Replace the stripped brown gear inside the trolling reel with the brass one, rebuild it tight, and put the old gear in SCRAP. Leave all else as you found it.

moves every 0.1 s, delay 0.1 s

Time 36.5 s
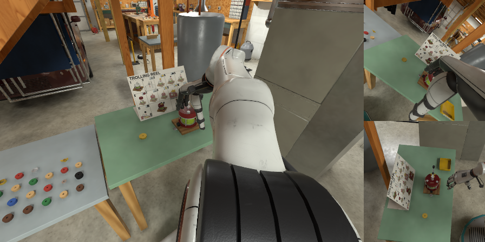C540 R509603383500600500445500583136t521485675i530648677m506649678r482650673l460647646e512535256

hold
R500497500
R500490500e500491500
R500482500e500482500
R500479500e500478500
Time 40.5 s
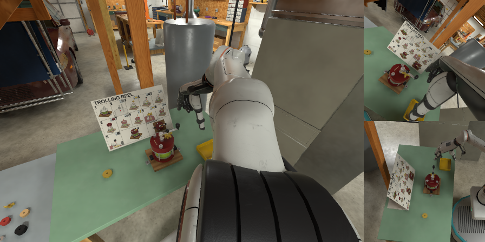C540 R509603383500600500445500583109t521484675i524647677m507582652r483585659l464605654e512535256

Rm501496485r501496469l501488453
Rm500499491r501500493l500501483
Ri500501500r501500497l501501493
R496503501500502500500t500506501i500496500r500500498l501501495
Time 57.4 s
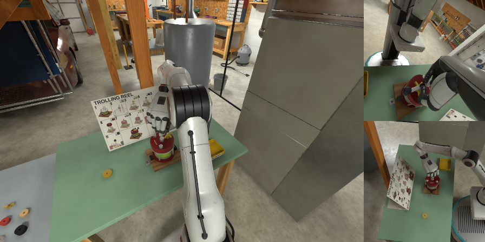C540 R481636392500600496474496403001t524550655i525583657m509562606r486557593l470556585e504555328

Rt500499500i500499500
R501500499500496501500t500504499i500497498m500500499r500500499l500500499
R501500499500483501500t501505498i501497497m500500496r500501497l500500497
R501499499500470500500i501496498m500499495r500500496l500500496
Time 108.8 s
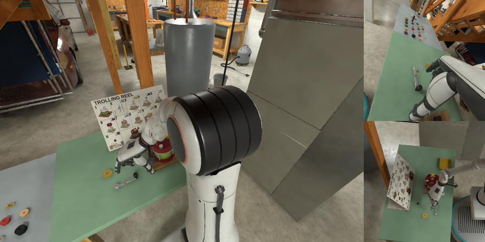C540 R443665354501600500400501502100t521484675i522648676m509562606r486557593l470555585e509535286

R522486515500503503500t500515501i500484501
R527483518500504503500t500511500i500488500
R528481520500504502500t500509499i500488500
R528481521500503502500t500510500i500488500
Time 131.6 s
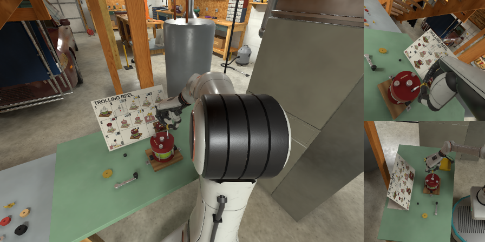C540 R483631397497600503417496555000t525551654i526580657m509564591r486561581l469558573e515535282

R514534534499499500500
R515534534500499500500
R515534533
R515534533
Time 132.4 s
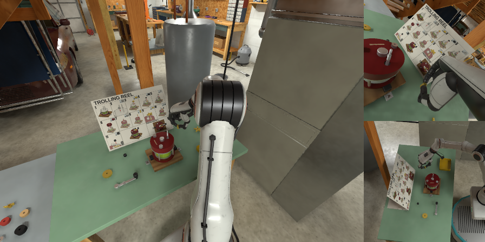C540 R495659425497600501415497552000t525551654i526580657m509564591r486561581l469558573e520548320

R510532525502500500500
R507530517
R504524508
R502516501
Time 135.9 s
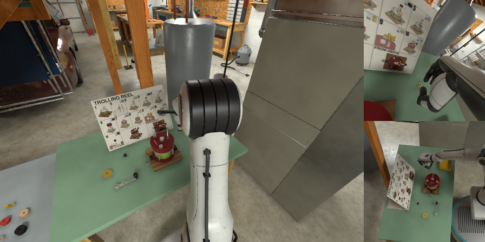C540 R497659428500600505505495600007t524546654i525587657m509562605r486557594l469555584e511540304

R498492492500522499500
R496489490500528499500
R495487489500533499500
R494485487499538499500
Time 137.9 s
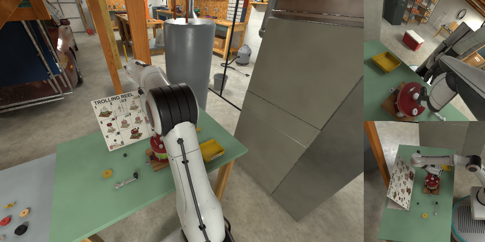C540 R478629385504600499563496422007t524546654i525587657m509562605r486557594l469555584e494548315

R492527481
R496531491
R499528497
R500525499
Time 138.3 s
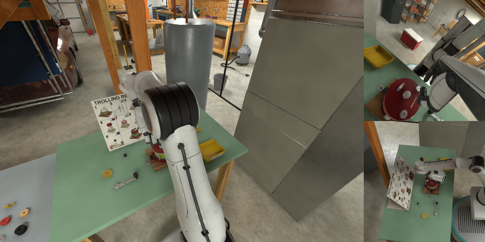C540 R474639376504600498563496422007t524546654i525587657m509562605r486557594l469555584e494547312

R501516499
hold
hold
hold
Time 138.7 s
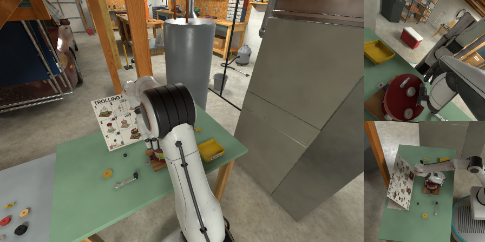C540 R474647375504600497563495422007t524546654i525587657m509562605r486557594l469555584e493548314

hold
R500500499t500505500i500495500
R500501499
Rt500504500i501495500
Rt500503500i501495500
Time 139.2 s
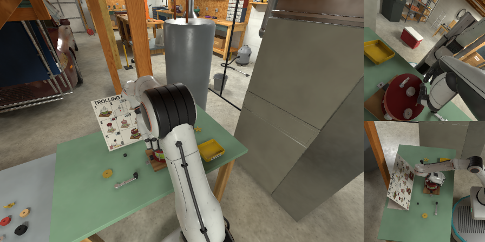C540 R474647375503600497563495422002t525549654i525584657m509562605r486557594l469555584e493548314

Rt500498500i500498500
Rt500502498i500496497m500500499r500500499l501500499
R501500500i500497497m500500497r500501497l501501498
Rt500504499i501495498m500500496r500501496l501501497
Rl500501497
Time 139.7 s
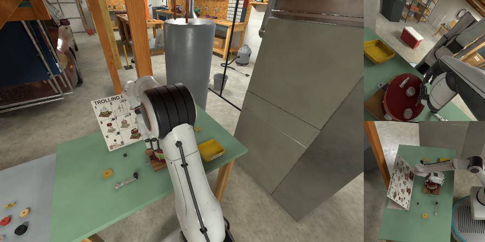C540 R474647375503600497563495422001t524550654i526582656m509562604r486557593l470555583e493548314

Rt501505498i501494498m500500497r500500497
R501499500500491501500m500500497l500500498
R501500499500476501500t501506497i501493497m500500497r500501497
R502500499501462500500l500500498
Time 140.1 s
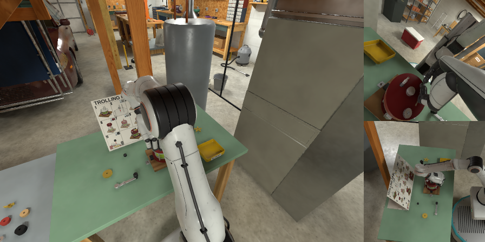C540 R474647375503600497567496426001t524550655i526582657m509562599r486558589l470556580e493548313

R502500499501451499500t500507497i501492496m500500498r500501498
R502499500500444499500t501508497l501501498
R502499500500442500500i502491496m500500498r499500498
R502499501500442500500t502509496
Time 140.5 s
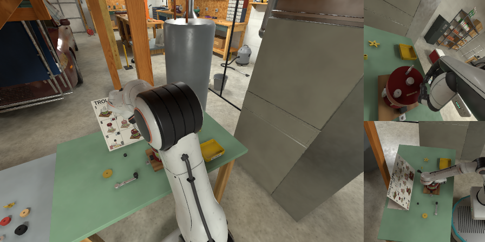C540 R474647376504600499599496486001t524550654i526582657m509562597r486559586l470557578e495541300

R502500501501444500500t502510496i502490495m500500498r500501498l500500499
R501500501501448500500
R501500501501451500500t502511495i502489495m500501498l500501499
R501500501501453500500
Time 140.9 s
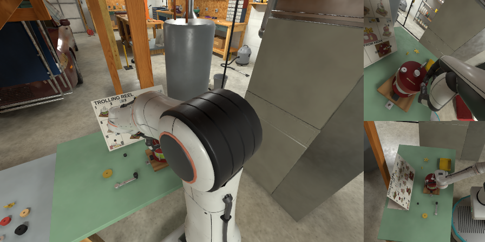C540 R474647376503600502576497565001t524550655i526582657m509562595r486559584l469557576e509534279

R500500501501459500500t502512494i502488494r499500498l501501499
R500500501501466500500
R500500500500481501500t502513494i502487493m500500498r500501498l500500498
R500500500501494501500i503486493r500501498
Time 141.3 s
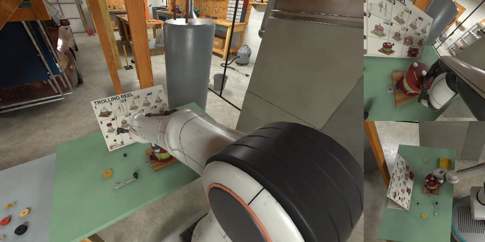C540 R474646377502600504521496598001t524550655i526582657m509563593r486559583l470558575e521534264

Rt503514493m500500498
Rt503515493i503485492m500501498
Rt502512495i502488494
Rt501504498i501496498m500500501
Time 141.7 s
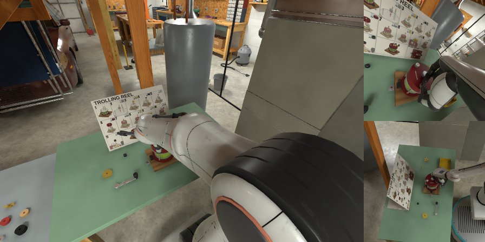C540 R474646377501600505515495599001t524550655i526582657m509564590r486560581l469558574e521535262

R499499500499503500500t500499500i500501500
R499498500499516500500t500498500
R499498499500530500500t500497500i499502500
R500499499500540500500t500496500i499505500m500499501r500499501l500500501
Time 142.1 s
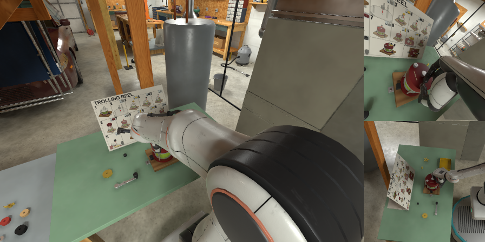C540 R474646376501600504530496595003t524549655i526583657m509563592r486560581l469558574e521534264

R500499500500546500500t500498500m500499506r500497504l501498503
R499499500499549499500m500499508r500496505l501497504
R499500499499552499500t501500500m500500509r500499508l501497505
R499501499499556499500i500500499m500500503r500500506l501498504
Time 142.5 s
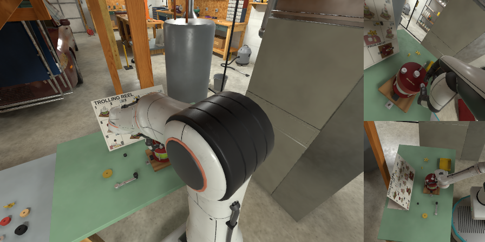C540 R474645376502600503585496553007t524546655i525587657m509562599r486556586l469556577e510534279

R498501499498557499500m500500503r500501505l501500502
R498501500498559500500m500500503r500500503l501500503
R499502500498559500500r500500503
R499503500498554500500m500500503l500500502
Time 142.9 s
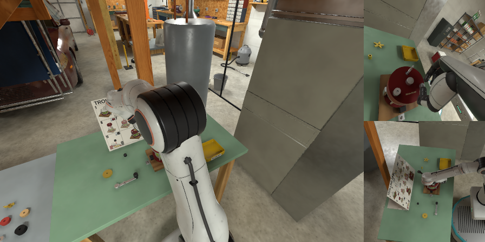C540 R474645376504600500595497470007t525546655i525587656m509562603r486557592l470555582e495541300

R499503500499545500500l500501502
R500502500499530500500t500505500i501495500
R501501499499515501500
Ri501495500
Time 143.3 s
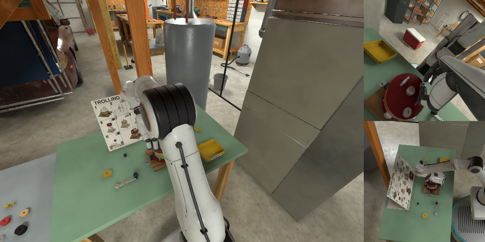C540 R474647376503600497564496423003t525549655i526585657m509562605r486557594l470555584e493548313

Rt500498500i500495500
Ri500495500
R500500499t500501499i500499499
R500500499500491500500t500504498i500498498m500500497r500500497l501500498
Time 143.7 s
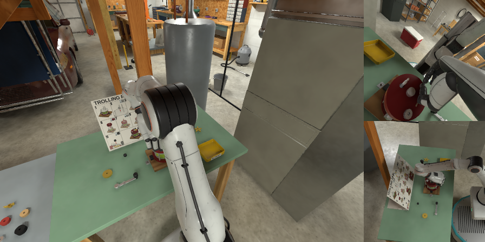C540 R474647375503600497563496422002t525548655i526581657m509562605r486557594l470555584e493548314

R500500499500476500500m500500496r500500496l501501497
R501500499501462500500t500505498i501496498m500500495r500500496l501500496
R502499499501451500500i501495498m500500495r500500496l500500496
R502499499501444499500t500505499i501494498m500500495r500500496l500501497
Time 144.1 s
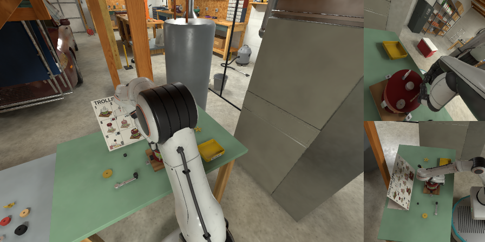C540 R474647375503600498589497455001t524550654i526582656m509562601r486557590l470556581e493545308

R502499500501442499500t501506498i501493498m500500496r500501496l500501497
R502499500500443499500t501507498i501493497m500500496r500501497l500501497
R502500501500444500500t501507497i501492496m500501496r500501497l500501497
R502500501501447500500t501508497m500501496r499501497l500501497
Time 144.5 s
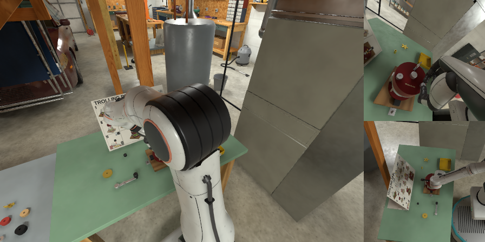C540 R474647376504600501592496540001t524550655i526582657m510562595r486558585l469557576e501537289

R501500501501450500500
R501500501501453500500i502492496m500501497r500501497l500501498
R501500501501459501500
R501500500501465501500r500502498
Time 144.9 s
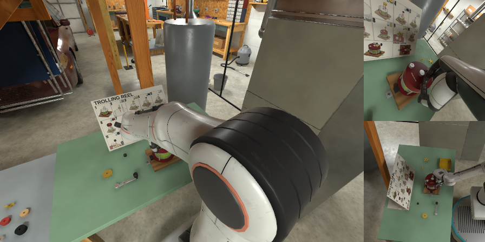C540 R474646377502600503540496592001t525550655i526582657m510564590r486559581l469559573e517534270

R500500500500480500500
hold
R500500500501500501500
hold
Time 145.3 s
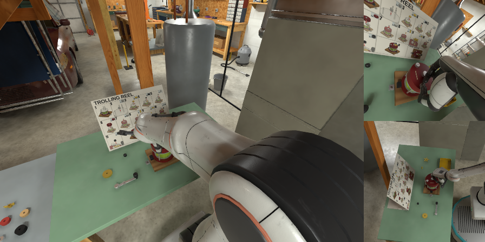C540 R474646376501600504515496599002t524550655i526582657m510564590r486560580l469559573e521535262

hold
Rt501506497i501493497r500501499
R500499500500503500500t500502499i500498499
R500498500500516500500t500499500i500501500r500499500
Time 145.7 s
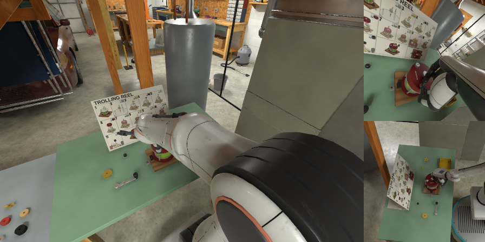C540 R474646376501600504516496599002t524550655i526582657m510564590r486561580l469559573e522535262

R500498499500530500500t500498500i500502500r500499500
R499498499500540500500t500497500i500503500
R499499500499544500500t500497500i499504500m500499506r500499505l500499502
R499500500499548499500m500498510l501497508
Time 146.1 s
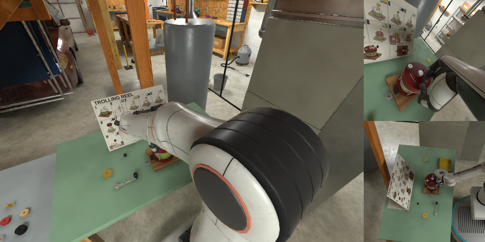C540 R474645376501600504559496581005t524547655i526584657m510564590r486560580l469559573e517534270

R499500499499553499500m499498511r500496506l500499506
R499500499499556499500m499500508r500499507l501499503
R499501499498557500500m500500503r500500506l501500502
R498502500498558500500m500500503r499501505l501500502
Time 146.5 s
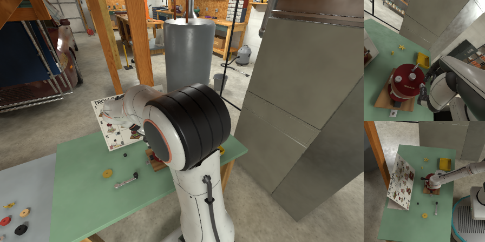C540 R474645376504600502599496514007t524546655i525587657m509562602r486557589l469556579e501537289

R499502500498559500500l500500502
R499502500498553500500m500500502r500500502l500500502
R500502501499545501500l500500502
R500502500499531501500t500505500i500494500l501499503
